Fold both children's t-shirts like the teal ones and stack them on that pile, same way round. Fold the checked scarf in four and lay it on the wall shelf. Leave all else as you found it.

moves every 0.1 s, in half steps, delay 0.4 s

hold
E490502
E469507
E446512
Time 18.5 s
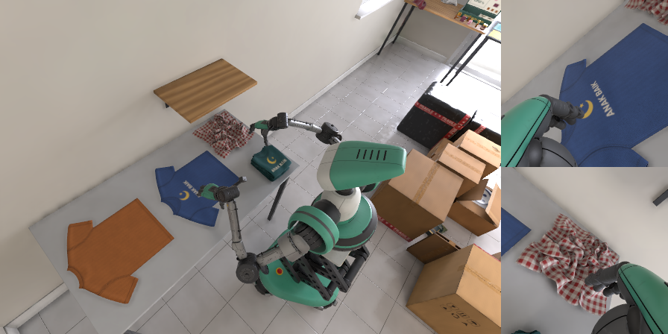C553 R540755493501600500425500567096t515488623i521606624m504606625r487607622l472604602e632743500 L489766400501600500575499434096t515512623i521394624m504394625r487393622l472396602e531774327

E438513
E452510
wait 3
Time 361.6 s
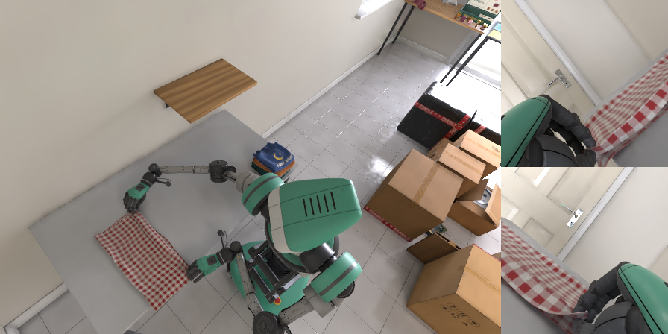C553 R392798394473575440468434432000t515541623i521555625m505556625r487553622l472555609e491764439 L471799326441574468565567536000t515458623i521444625m504443624r488446622l472444609e549762273

Rl500507500 Ll500495500
Rt500498500 Lt500501500m500499500l500498500
hold
hold
hold
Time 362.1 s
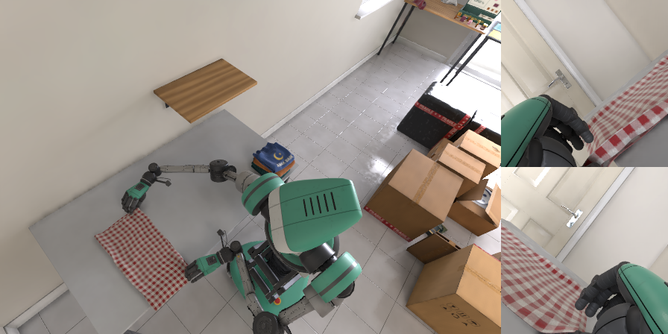C553 R392797394473575440468434432024t515528625i521567626m504567625r487567622l472567609e491764439 L471799326441574467565567535025t515473624i521433625m504433625r488433622l472432609e548761273

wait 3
R505500513t500499500m500501500r500501500 L510498505t500501500l500499500
R508500525t500497500i500502500m500502500r500502500l500501500 L521498510t500502500i500498500m500498500r500498500l500498500
R513496535 L533496513e510516499
R514492540t499495500i500502500m500502500r500502500l500502500e515502514 L539490510t500503500i500497500m500497500r500497500l500497500e519528496
R517482536i500502500m500502500r500502500l500502500e519502516 L544474506e525534492
R518470526t500498500i500502500m500502500r500502500l500503500 L540462500t500503500i500498500m500498500r500498500l500497500e529534491
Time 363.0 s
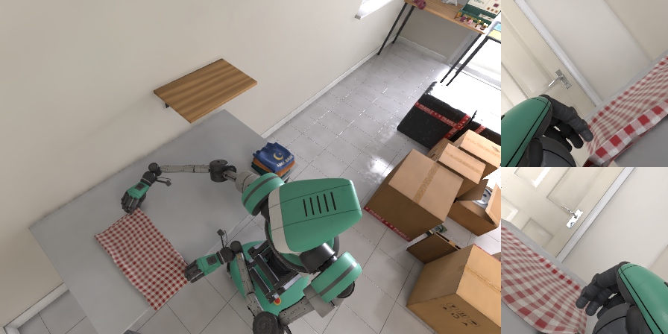C553 R392797395473575440468434432026t515526624i521568625m504568626r487568622l472571609e491764439 L472798326441574468565567536027t515474624i521432625m504432625r488431621l472430609e549762273

R513460515500500500500i500502500m500502500r500502500 L533458493e529526489
R510460505498502502500t500498500i500502500m500502500r500502500l500503500 L525460488500500502500t500502500i500498500m500498500r500498500l500498500e525520486
R509460495496502502500m500502500 L520462486498502504500e526518484
R511462491496502502500t500498500i500502500m500502500r500502500l500502500 L516462483t500502500i500498500m500498500r500498500l500498500e525516486
R518456486496502504500 L514462481498502504500m500498500e525516486
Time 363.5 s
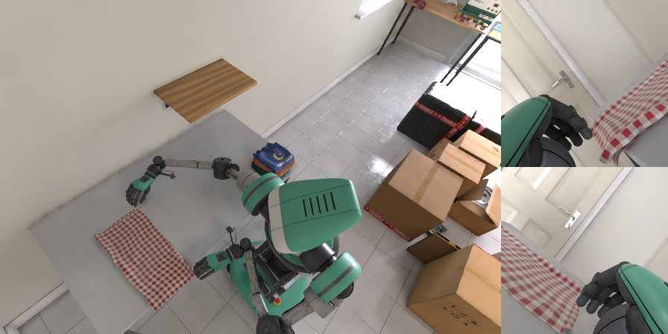C553 R396793404472575440468434432034t515522624i521571625m504571626r487572622l472573609e495763444 L482793329441574468565567536034t515478624i521429625m504429625r488428621l472426609e554769271

R524454482494504503500t500498500i500502500m500502500r500502500l500502500 L512462481498502504500t501503500i500498500m500498500r500498500l500498500e523516488
R528450479494504503500i500502500r500502500 L508462481498502504500i500498500m500498500e523516490
R528450477t500498500i500502500m500502500l500502500 L504462480498502504500i500498500r500498500l500498500e523512492
R524458478496500502500 L502470482498502504500t500501500e515504491
R520470482496500502500 L499478488
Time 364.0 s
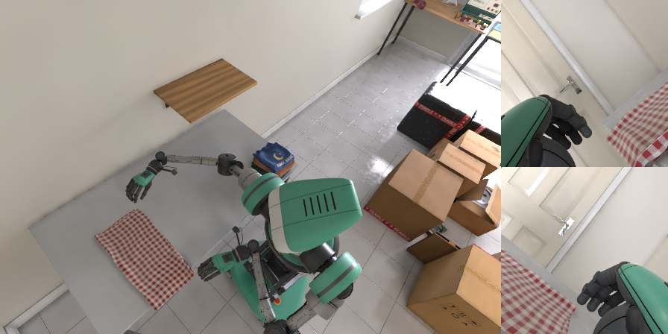C553 R399782403470573439468432434039t515520624i521574625m504574626r487574622l472576609e501762448 L487782325439572468564569534039t514480624i521426625m504426626r488426621l472424609e561773268

R511484491 L499488492
hold
L500500500
hold
hold
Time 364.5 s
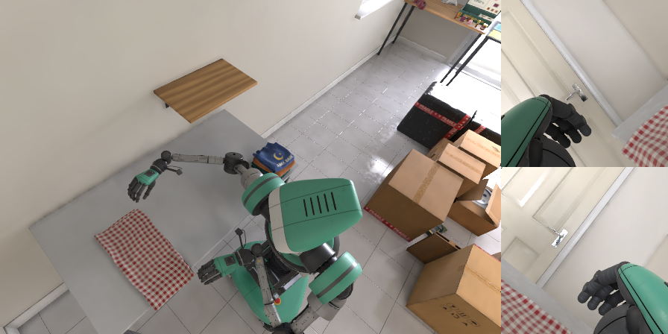C553 R405770397467570437468429438043t514518624i521576625m504576626r487576622l472578610e508763452 L488774320436570468563571531043t515482624i521424625m504424626r488423621l472421609e565776265

hold
hold
L500500500
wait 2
L500500500 B500501498
B502505493
B503511486
R502498496 B505517478
B507522471
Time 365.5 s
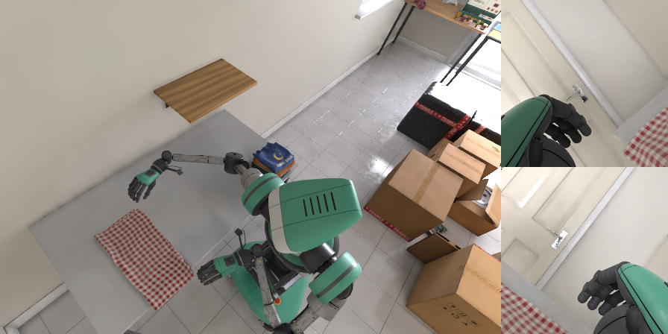C553 R406770397467570437468428438043t514518624i521576625m504576626r487576622l472578610e509764452 L488773320436570468563571531043t515482624i521424625m504424626r488423621l472421609e565775265

B509527463
B511531456
B513536450
B515540445
B516544439
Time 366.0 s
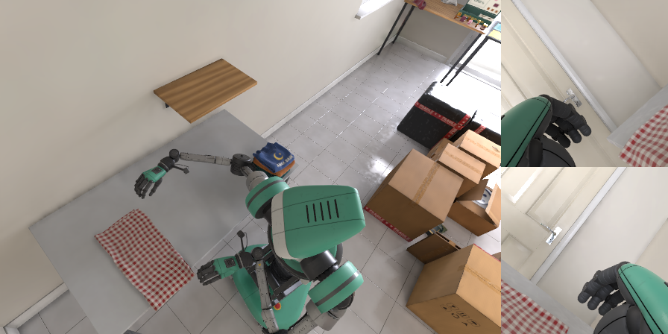C553 R412770403462570439464428440043t514518624i521576625m504576626r487576622l472578609e517764450 L488773319434570473565572526043t515482624i521424625m504424626r488423621l472421609e562775259

B517548434
L500500500 B518551429
B520554426
B521556423
B522557420
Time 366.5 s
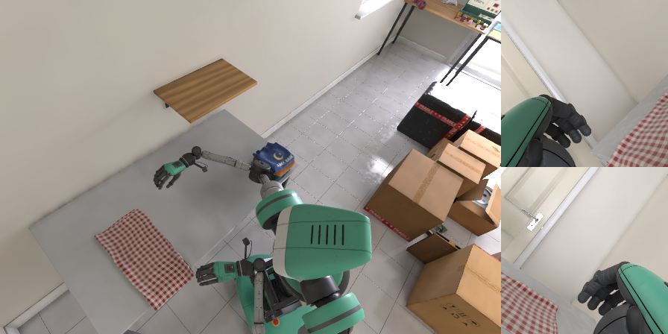C553 R433770418449570450451428451043t514518624i521576625m504576626r487576622l472578609e548764438 L487773319429570489569571511043t515482624i521424625m504424626r488423621l472421609e544775242

B523558418
B523559418
B523560418
B522559418
B522558418
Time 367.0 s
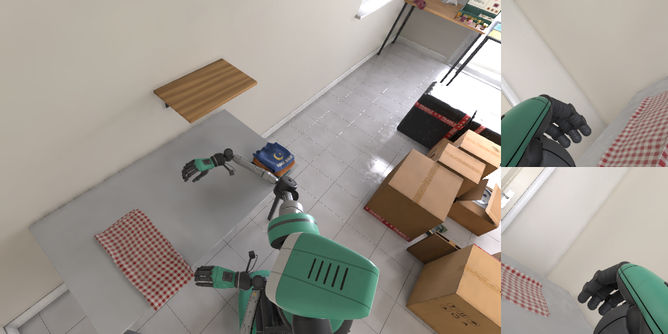C553 R460769428437570465440428465043t514518624i521576625m504576626r487576622l472578610e573764420 L487773318429570508569572492043t515482624i521424625m504424626r488423621l472421609e524775231

B522557420
B521555423
B520553427
B518550431
B517547435
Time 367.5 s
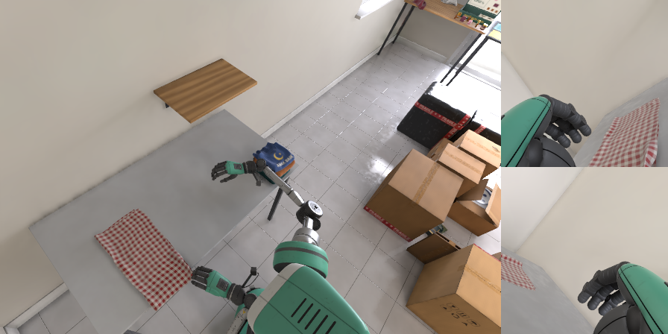C553 R494769430430570486432428486043t514518624i521576625m504576626r487576622l472578610e599764388 L485773318435570530563572471043t515482624i521424625m504424626r488423621l472421609e494775223

B516543440
B514540445
B512535451
B510530458
B508525465
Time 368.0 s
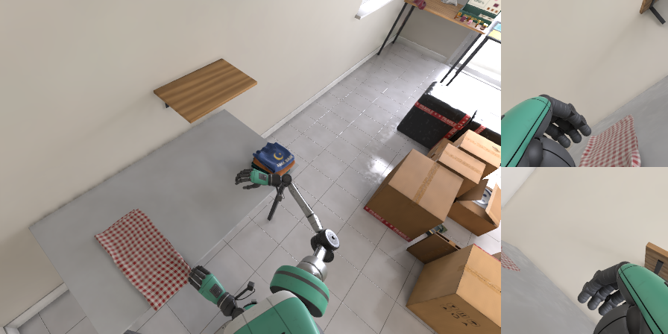C553 R525769422429570507431428506043t514518624i521576625m504576626r487576622l472578609e614764348 L484773317446570547553572454043t515482624i521424625m504424626r488423621l472421609e462775225

B507521472
B505515480
B503510487
hold
hold
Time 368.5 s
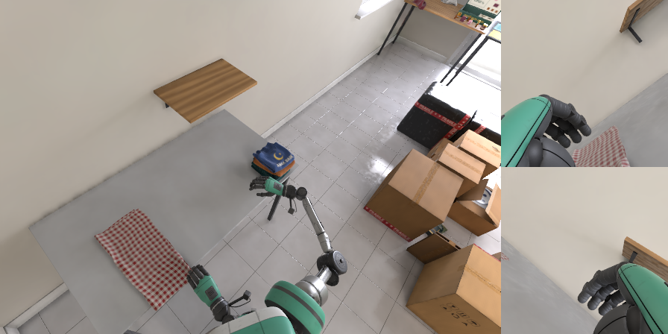C553 R540770415431570518432428516043t514518624i521576625m504576626r487576622l472578610e617764328 L483773318454570555545572446043t515482624i521424625m504424626r488423621l472421609e448775230

hold
hold
hold
E501500
E516499
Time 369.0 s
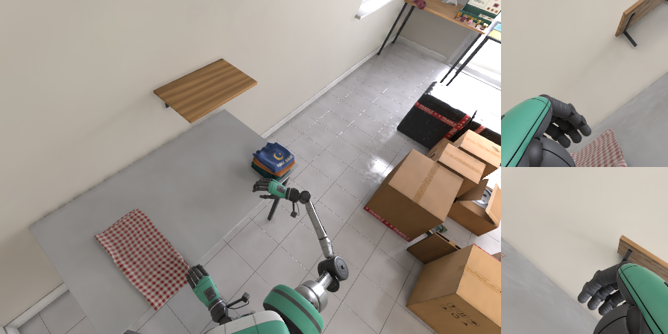C553 R542770414431570519433428518043t514518624i521576625m504576626r487576622l472578609e617764325 L483773318455570556544571445043t515482624i521424625m504424626r488423621l472421609e445775231

E545497
E578495
E600494
E604494
E586495
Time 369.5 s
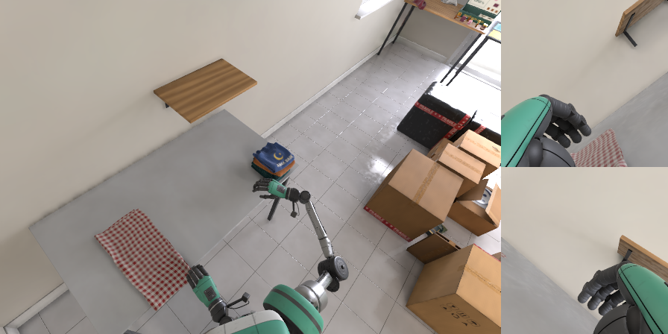C553 R542770414431570519433428518043t514518624i521576625m504576626r487576622l472578609e617764325 L483773318455570556544571445043t515482624i521424625m504424626r488423621l472421609e445775231

E554496
hold
hold
hold
hold
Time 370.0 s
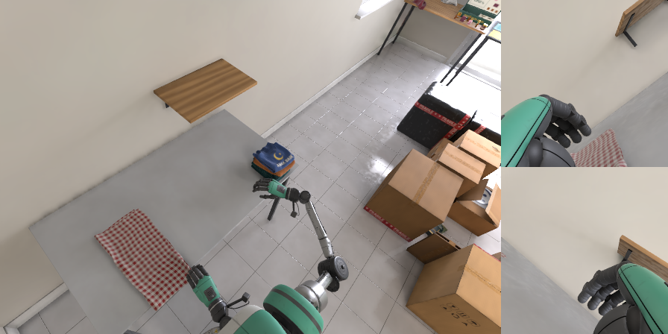C553 R542770414431570519433428518043t514518624i521576625m504576626r487576622l472578610e617764325 L483773318455570556544571445043t515482624i521424625m504424626r488423621l472421609e445775231

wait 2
R487500485r500501500 L491500495m500499500
R471500469t501498500i500501500m500501500r500502500l500501500 L481500490500502500500t500501500i500499500m500498500r500499500l500499500
R454500452 L472500482500504500500
R441500440500502500500i500502500m500502500l500502500e515510469 L462500477500504500500t500502500i500498500r500498500l500498500
R438502432t500499500e518504469 L461502475500504500500
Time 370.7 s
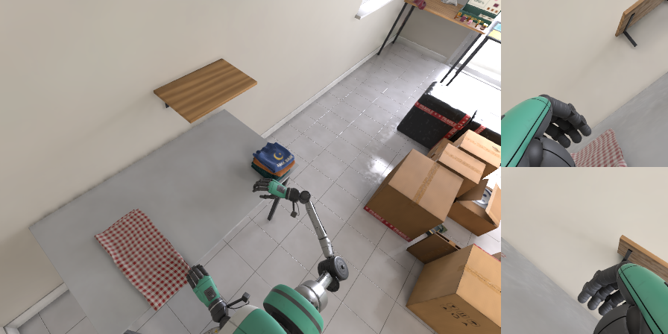C553 R542770414431570519433428518043t514518624i521576625m504576626r487576622l472578609e617764325 L483773318455570556544571445043t515482624i521424625m504424626r488423621l472421609e445775231

R438502432t500498500i500502500m500502500r500502500l501502500e517502473 L462504477501504502500t500502500i500498500m500499500r500498500l500498500
R439504434500502503500e513500478 L462506477501504502500
R441506432t500498500i500502500l500502500 L462506477500504500500t500502500i500498500m500498500r500498500
R441506432m500501500 L465506477500504500500l500499500
R442506434500500500500t500498500m500502500r500502500 L466508479500504500500t500502500m500498500l500498500e479478447
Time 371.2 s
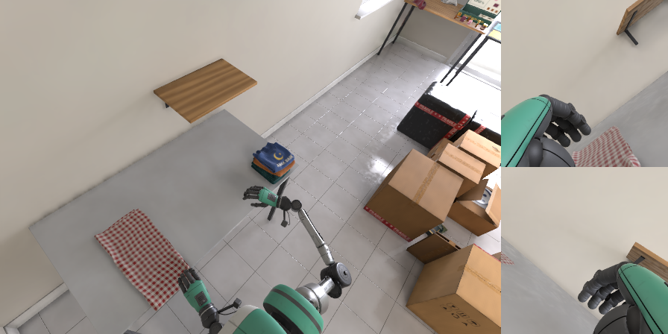C553 R529770401432570520432429519047t515516624i521578625m504578626r487578622l472580610e620766318 L475774313457570557542571444046t515484624i521422625m504422626r488422621l472420609e439774220

R442508434t500499500 L466508479500504500500i500499500r500499500e482476447
R445510434500502500500t500498500i500502500l500501500 L468508477500504500500t500502500i500499500m500498500r500498500e486478446
R445510434t500499500 L471510478500504500500i500499500e489480447
R446510436500502500500t500498500m500501500r500502500l500502500 L472510479500504500500t500502500i500498500r500498500l500499500e492480450
R450510440e492394565 L473510481502504499500e493482451
